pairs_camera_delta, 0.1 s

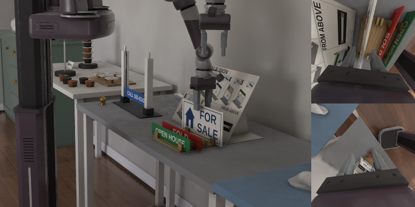R 186 -166 1585, -1 97 23, -100 -2 2, 51. L 187 13 1983, -2 97 23, -86 10 -50, 44. Base. Camera 602, 2 -97 -23

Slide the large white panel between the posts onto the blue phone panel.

R: position x=+0 y=+0 z=+0 | L: position x=+0 y=+3 z=+1 rotation rx=+0.0 ry=+0.1 rz=-0.2 | base forward=+0 left=+0 turn_left=+0.0
